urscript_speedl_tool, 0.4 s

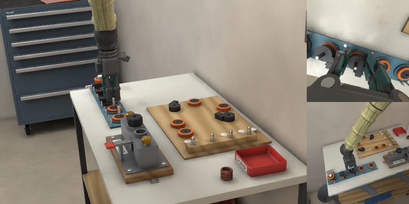R -192 642 1681, -1 100 0, 29 0 -96, 47. Camera 686, -2 38 93, 100 6 0

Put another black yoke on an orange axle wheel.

speedl(in_tool([0.000, 0.000, 0.001, 0.00, 0.02, 0.00]), a=5)
rq_move(119)
